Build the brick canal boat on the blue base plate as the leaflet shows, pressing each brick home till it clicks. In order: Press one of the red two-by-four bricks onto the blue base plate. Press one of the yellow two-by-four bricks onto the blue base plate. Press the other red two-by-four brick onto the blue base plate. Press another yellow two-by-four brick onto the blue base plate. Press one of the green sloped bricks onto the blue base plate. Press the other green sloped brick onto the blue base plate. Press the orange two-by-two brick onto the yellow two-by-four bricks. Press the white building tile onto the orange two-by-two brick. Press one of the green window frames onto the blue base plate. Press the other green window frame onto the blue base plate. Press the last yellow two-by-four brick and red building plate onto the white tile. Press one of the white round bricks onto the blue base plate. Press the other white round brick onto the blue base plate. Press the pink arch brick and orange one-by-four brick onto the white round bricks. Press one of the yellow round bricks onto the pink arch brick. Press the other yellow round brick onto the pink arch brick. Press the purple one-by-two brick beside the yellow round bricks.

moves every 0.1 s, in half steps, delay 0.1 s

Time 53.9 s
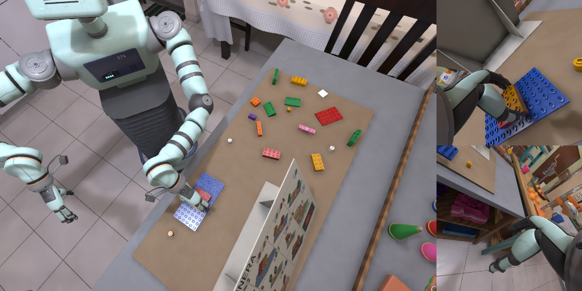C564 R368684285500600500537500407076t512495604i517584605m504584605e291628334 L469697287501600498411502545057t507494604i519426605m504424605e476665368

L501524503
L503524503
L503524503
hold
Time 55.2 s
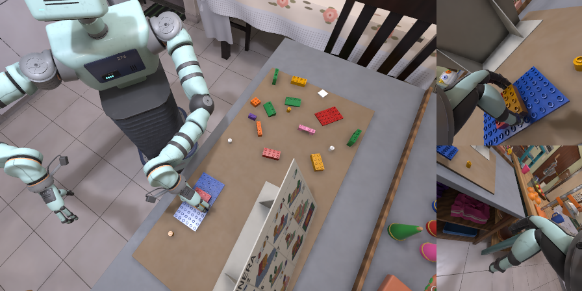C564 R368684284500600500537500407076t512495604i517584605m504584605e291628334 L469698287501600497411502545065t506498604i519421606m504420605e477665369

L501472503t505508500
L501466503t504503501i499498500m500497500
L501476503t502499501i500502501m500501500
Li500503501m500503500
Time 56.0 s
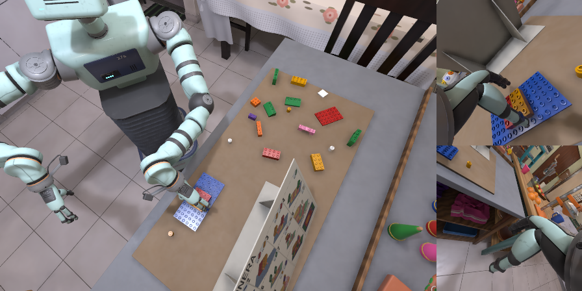C564 R368684284500600500537500407076t512495604i517584605m504584605e291628334 L469692287501600497411502545076t513505604i518417605m504415605e477663368

L502498505
L504498506
hold
hold
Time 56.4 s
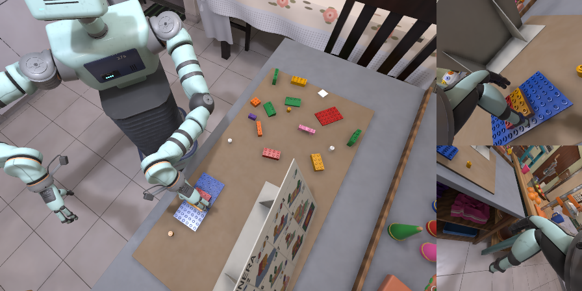C564 R368684284500600500537500407076t512495604i517584605m504584605e291628334 L470692287501600497411502545076t513505604i518417605m504416605e477663368

hold
L525490518500498500500t500505499i500495499m500496500
L551482533500496500500t500506499i500494499m500495500
L572484549500494500500e557510534
L588488558502494501500e568510545
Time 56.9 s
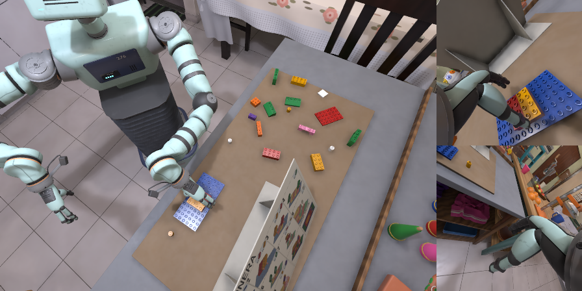C564 R368684284500600500537500407076t512495604i517584605m504584605e291628334 L477690292501600497410502544081t513510603i518411604m504412605e485665373

L595492563502494501500e565512550
L594496565502492501500e561512555
L592500564502492501500e558508556
L590500564502492501500
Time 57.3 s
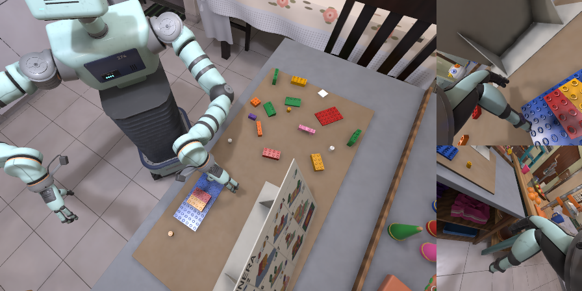C564 R368684284500600500537500407076t512495604i517584605m504584605e291628334 L498689305500600498408501539081t513511603i518410604m504411605e500668386

L591500566503492499500
L591500566503494499500
L589500565502494501500
L588498567502492501500
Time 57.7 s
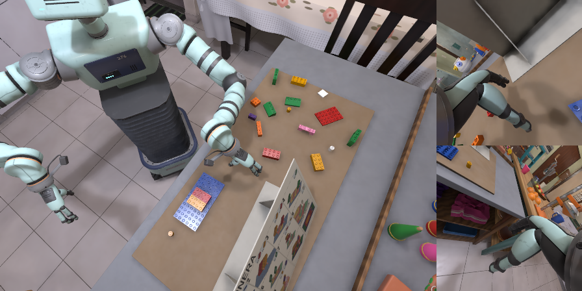C564 R368684284500600500537500407076t512495604i517584605m504584605e291628334 L518690319500600499406501534081t513511603i518410604m504411605e511668400

L588494567
L584494563501494498500
L561506546
L535520529
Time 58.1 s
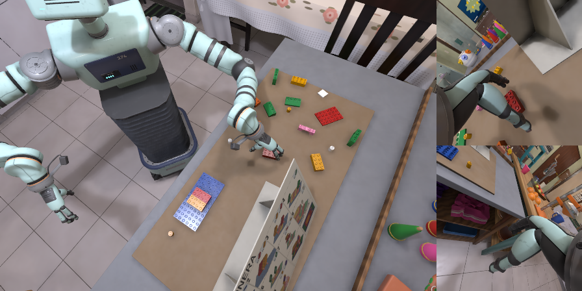C564 R369684284500600500537500407076t512495604i517584605m504584605e291628334 L537690333500600500405500530081t513511603i518410604m504411605e518666413

L516516514
hold
hold
hold
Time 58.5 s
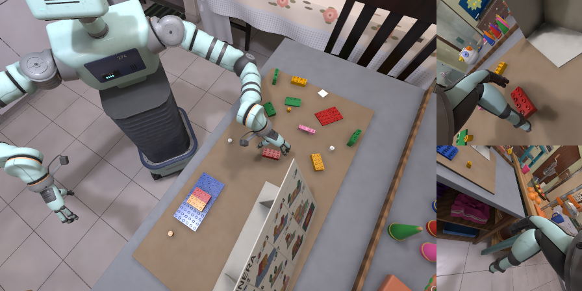C564 R369684284500600500537500407076t512495604i517584605m503584605e291628334 L540693335501600500404500530081t513511603i518410604m504411605e518666416

hold
hold
L496496500
hold
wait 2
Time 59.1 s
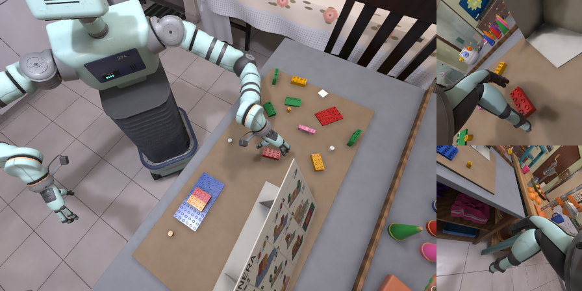C564 R369684284500600500537500407076t512495604i517584605m503584605e291628334 L540693335501600500404501530081t513511603i518410604m504411605e518666415

L503510499501498503500t500495501i500505501m500505500
L505522498
L504526500t500495501i500506501m500505500
L502524501t500493500i500506500m500505500
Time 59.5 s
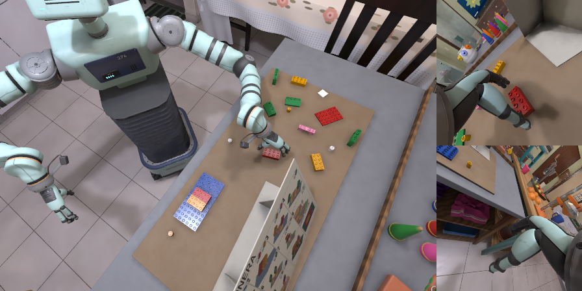C564 R369684284500600500537500407076t512495604i517584605m504584605e291628334 L540696334499600501404499529078t513506604i518415605m504415605e517668415

L499514502t500494500i500505500m500505500
Lt500495500i500504500m500505500
Lt500494500i500505500m500505500
Lt500494500i500505500m500505500
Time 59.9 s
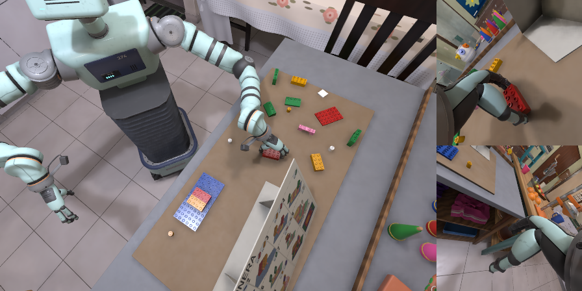C564 R369684284500600500537500407076t512495604i517584605m503584605e291628334 L541699334499600501404499529066t513500604i518422605m504421605e517669415

Lt500494500i500505500m500505500
Lt499500500i500499500m500501500
Lt500482499i500511500m500505499
Lt502464494i499522498m500511498
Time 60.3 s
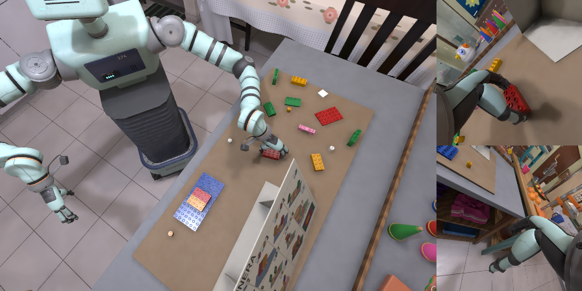C564 R369684284500600500537500407076t512495604i517584605m503584605e291628334 L541699334499600501404499529061t513498604i518424605m504424605e517669415

L499492502t504452486i499532494m500516497
L499488502t504454487m500516498
L499480502t504453485i500533493m500518497
L499472502
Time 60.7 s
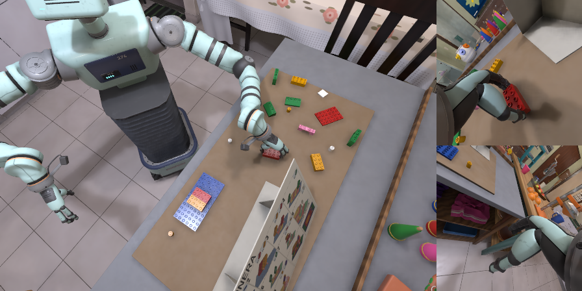C564 R369684284500600500537500407076t512495604i517584605m504584605e291628334 L541698334499600501404499529057t513495605i517425605m504424605e517668415

L499464502
L498462504
L499472502
hold
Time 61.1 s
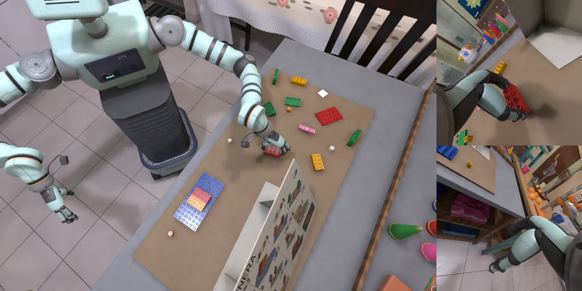C564 R369684284500600500537500407076t512495604i517584605m503584605e291628334 L541691334499600501404499529057t512495605i518425605m504425605e518666414

L499496502
hold
Lt506453485
Lt505453485
hold
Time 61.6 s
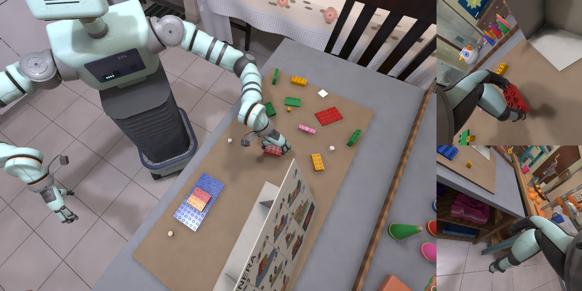C564 R369684284500600500537500407076t512495604i517584605m503584605e291628334 L541691334499600501404499529057t513495605i518425605m504425605e518666414

Lt502453484
Lt501453484
Lt500452484
hold
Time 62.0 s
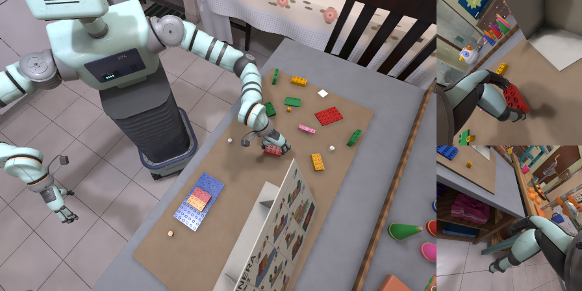C564 R369684284500600500537500407076t512495604i517584605m504584605e291628334 L541691334499600501404499529057t510495604i518426605m504425605e518666414

hold
hold
hold
L477488488
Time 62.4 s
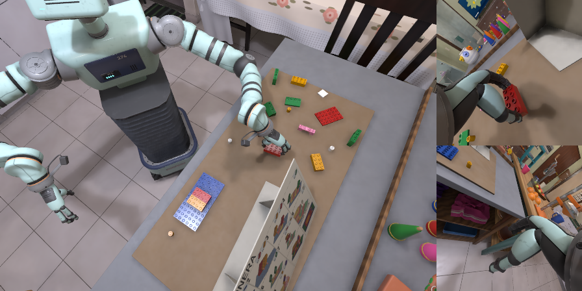C564 R369684284500600500537500407076t512495604i517584605m504584605e291628334 L541691334499600501404499529056t505494604i519426605m504424605e518666414

L452482470500502500500
L431484454500504500500
L418490444500504500500
L411494439497504501500
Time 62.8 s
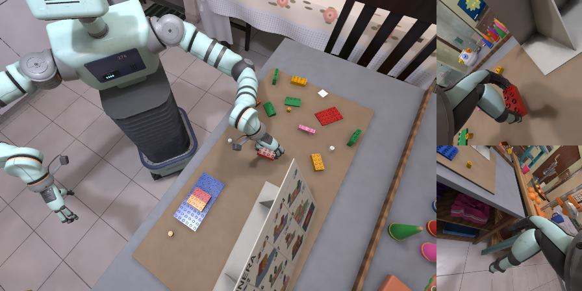C564 R369684284500600500537500407076t512495604i517584605m504584605e291628334 L529689326500600501405499530056t504494604i519426605m504424605e513667403

L409496438497506501500e460500432
L408496440
L410496441500504500500
L411496439500506500500
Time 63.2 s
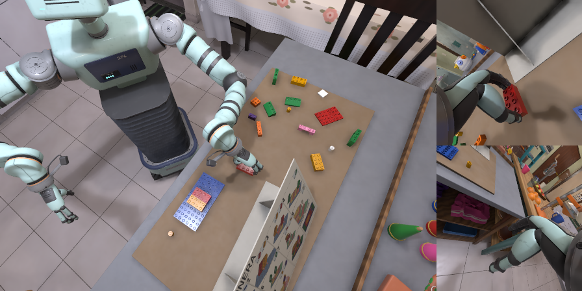C564 R368684284500600500537500407076t512495604i517584605m503584605e291628334 L509688312499600500406499533056t504494604i519426605m504424605e503667388

L414496438499506502500
L414494438497506501500
L413492440497506501500
L413490440
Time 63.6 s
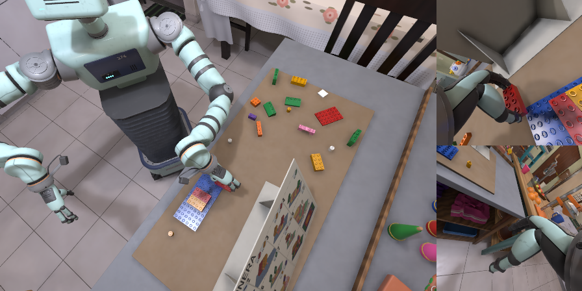C564 R368684284500600500537500407076t512495604i517584605m504584605e291628334 L490688298499600500407499538056t504494604i519426605m504424605e489664374

L413490440498504499500
L414490438498506499500
L420492443497506501500
L444508462
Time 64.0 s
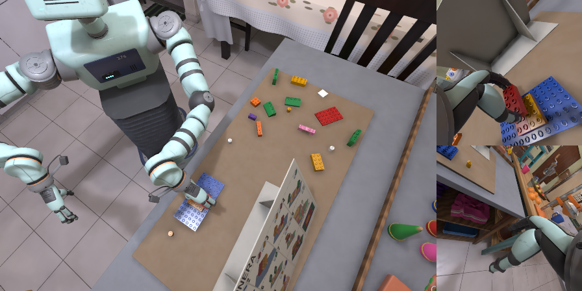C564 R368684284500600500537500407076t512495604i517584605m504584605e291628334 L471687284499600500409499541056t504494604i519426605m504424605e470655363

L475526482497502501500
L493520495
hold
hold
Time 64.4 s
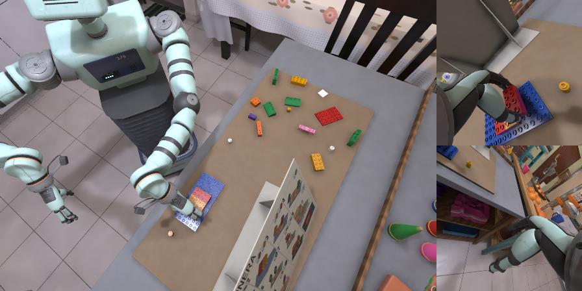C564 R368684284500600500537500407076t512495604i517584605m504584605e291628334 L465691279499600499409499542056t504494604i519426605m504424605e466654362

hold
hold
hold
L501498507
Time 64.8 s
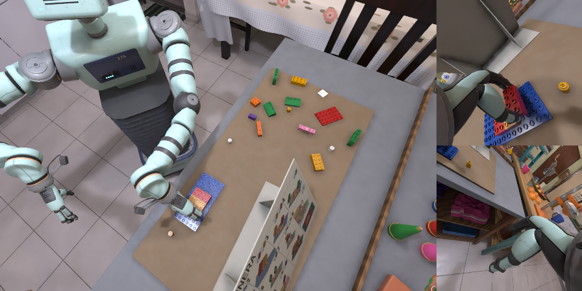C564 R368684284500600500537500407076t512495604i517584605m503584605e291628334 L465691279499600499409499542056t504494604i519426605m504424605e466654362

L503496508
hold
hold
hold
L499508506
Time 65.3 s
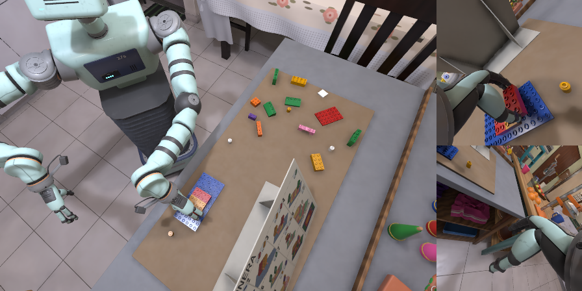C564 R368684284500600500537500407076t512495604i517584605m504584605e291628334 L465691279499600499409499542056t504494604i519426605m504424605e467655362

L499516508498498499500
L500514509
L503510508
L503510508
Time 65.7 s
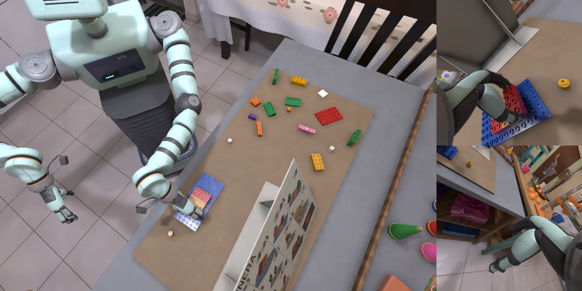C564 R368684284500600500537500407076t512495604i517584605m503584605e291628334 L465694280499600498409500541056t504494604i519426605m504424605e467657363

L502512505e498496499
L500510504e495494496
L500506504e495498498
Le495500498
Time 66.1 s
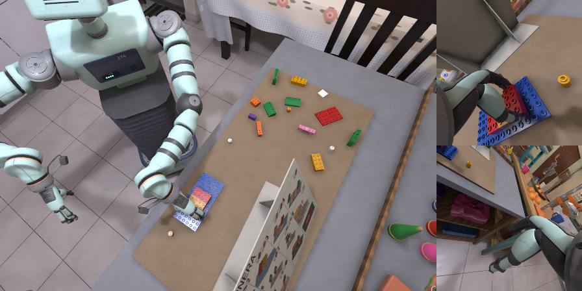C564 R368684284500600500537500407076t512495604i517584605m503584605e291628334 L465697280499600498409500541056t504494604i519426605m504424605e467657363

hold
hold
L500506504500500500500
L500512504
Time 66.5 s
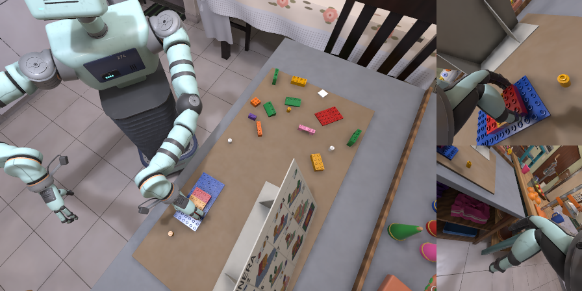C564 R368684284500600500537500407076t512495604i517584605m504584605e291628334 L465697280499600498409500541056t504494604i519426605m504424605e467657363

L502516505
L502522505
L503526503
L501526503
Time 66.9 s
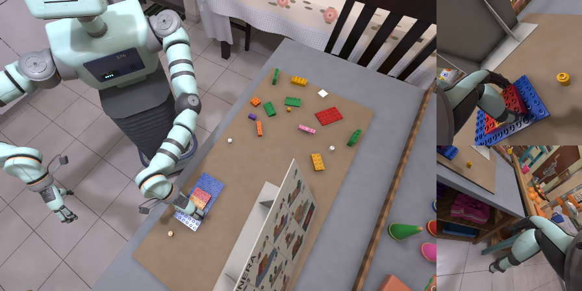C564 R368684285500600500537500407076t512495604i517584605m504584605e291628334 L465698280500600498409501541056t504494604i519427605m504424605e467657363

hold
hold
hold
L502524505
hold
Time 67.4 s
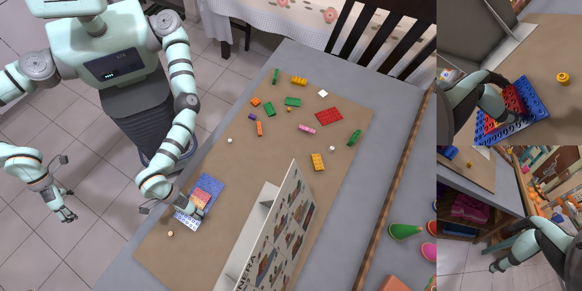C564 R368684285500600500537500407076t512495604i517584605m503584605e291628334 L465699280500600498409501541056t504494604i519427605m504424604e466657363

hold
L502516505t511463493i499524497m499514499
L502506505502500501500t504487500i500508500m500505500
L500504504500500500500t499500500i500499500m500499500
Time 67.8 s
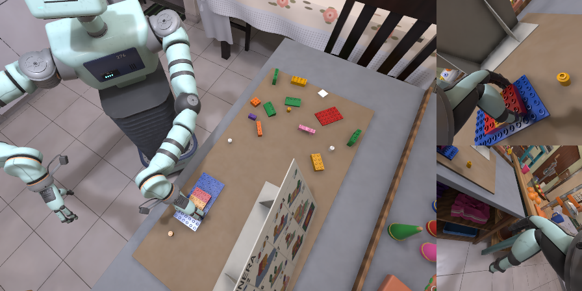C564 R368684284500600500537500407076t512495604i517584605m504584605e291628334 L465698280500600498409501541057t505495604i519426605m505424605e466658363

L500500504t499501500
Lt500501500i500498500m500498500
L499494506t500501499i500498500m500498500
L499488506t502504499i499495500m500495500
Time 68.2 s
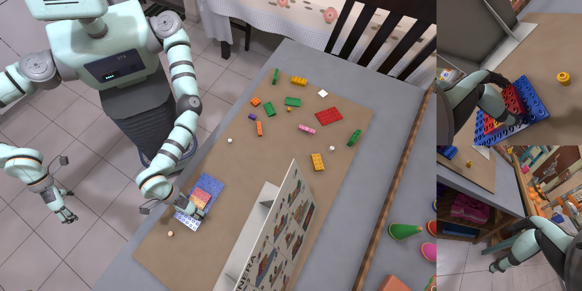C564 R368684284500600500537500407076t512495604i517584605m504584605e291628334 L465699280500600498409501541063t504498603i519424605m505421605e467658363

L500480504t505510499i499490500m499490500
L500470504t506510501i499490500m499490501
L500466504t506505501i499495500
L500478504t504500501i499501500m500499500
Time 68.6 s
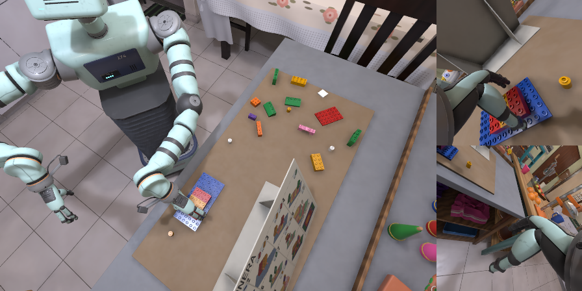C564 R368684284500600500537500407076t512495604i517584605m503584605e291628334 L465693280500600498409501541081t510508604i518413605m504411605e467657363

Lt503498501i500503501m500503500
Li500502500m500504500
Lm500504500
L506496507t500503499i500497499m500499500
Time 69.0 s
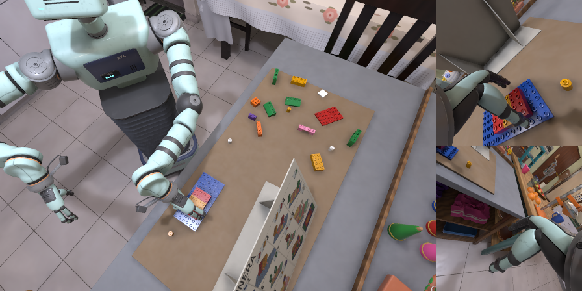C564 R368684284500600500537500407076t512495604i517584605m504584605e291628334 L465693280500600498409501541078t512506604i518416606m504414605e467656363

L524488515t500504499i500495499m500496500
L546480525
L570482539e567514527
L586488553e581518540
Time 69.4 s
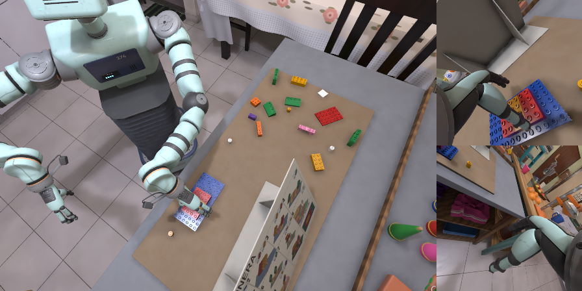C564 R368684284500600500537500407076t512495604i517584605m503584605e291628334 L475690285500600498409501541081t512510603i518411604m504411605e477659367

L592494560e579522548
L590496564e573522552
L586498568e569520557
L585498570503500499500e565514561
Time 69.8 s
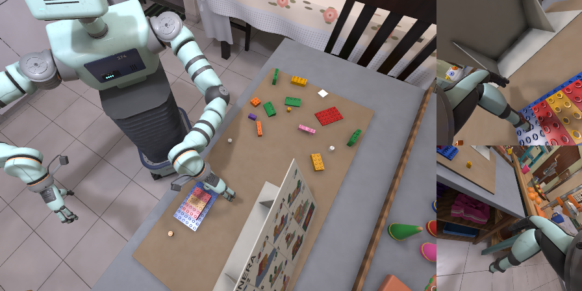C564 R368684284500600500537500407076t512495604i517584605m504584605e291628334 L494689298500600497409501541081t512510603i518411604m504411605e495664379

L584500572e561510564
L582502573
L579502574
L575502577
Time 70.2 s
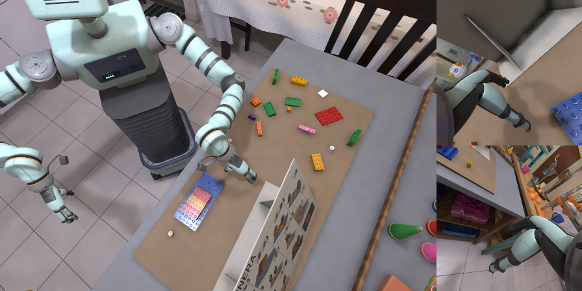C564 R368684284500600500537500407076t512495604i517584605m503584605e291628334 L510690312500600498409501541081t512510603i518411604m504411605e505666391

L575502579502498501500
L574500580
L571500582
L569500583
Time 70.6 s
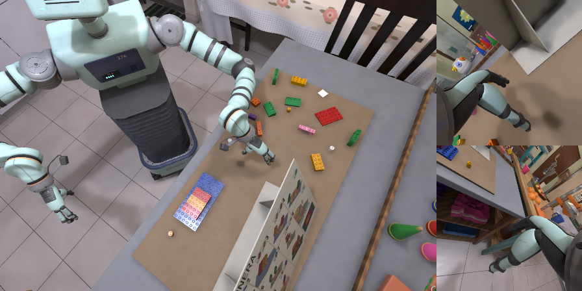C564 R368684284500600500537500407076t512495604i517584605m503584605e291628334 L529691331500600499409501541081t512510603i518411604m504411605e518665414

L568500584
L565500585
L563500586
L562500588
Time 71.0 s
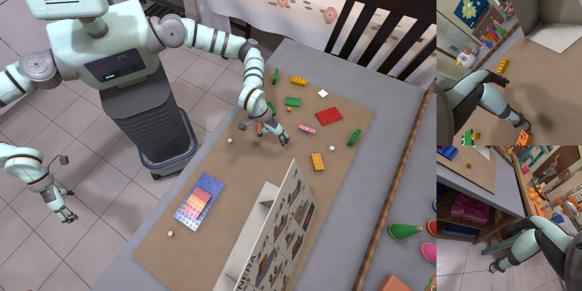C564 R369684284500600500537500407076t512495604i517584605m503584605e291628334 L542691347500600499409500541081t512510603i518411604m504411605e522661430

L561500590
L558498591503500499500
L556498592
L553498593
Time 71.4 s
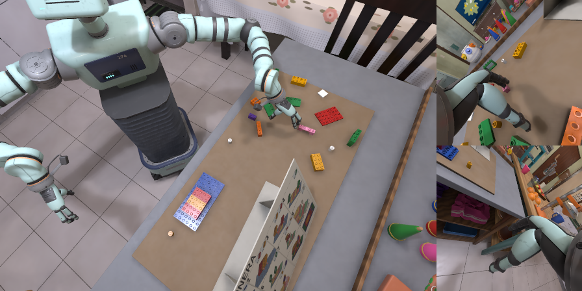C564 R369684284500600500537500407076t512495604i517584605m504584605e291628334 L557692370500600499409500541081t512510603i518411604m504411605e523651454

L550496594e482494566
L549496598
L546496599
L543496600
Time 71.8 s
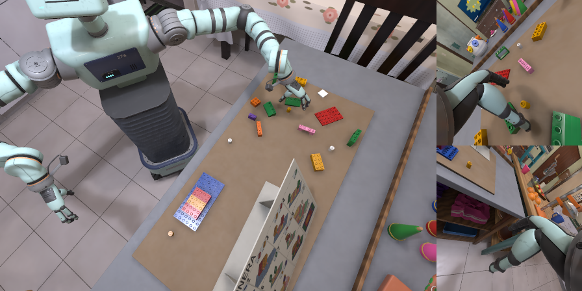C564 R369684284500600500537500407076t512495604i517584605m504584605e291628334 L568691390500600499409500541081t512510603i518411604m504411605e518651469

L541494601
L536492601503498499500
L532490601
L526494599
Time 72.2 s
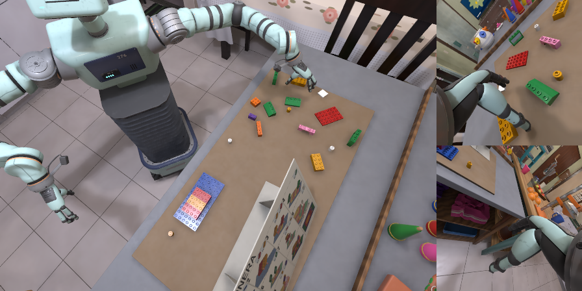C564 R369684284500600500537500407076t512495604i517584605m504584605e291628334 L577690412500600500408500540081t512510603i518411604m504411605e511655481

L515508574e475524526
L507518544
L503512519
L500502504
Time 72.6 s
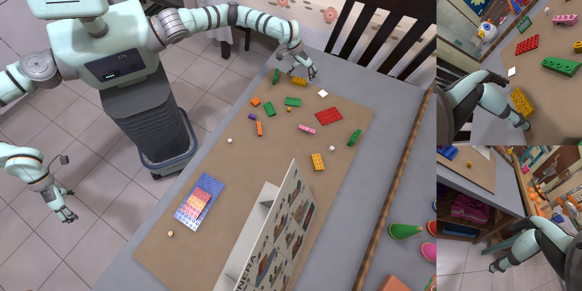C564 R369684284500600500537500407076t512495604i517584605m504584605e291628334 L580693424500600500408500540081t512510603i518411604m504411605e507659485

L497498501
hold
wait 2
L496496498
L495496496
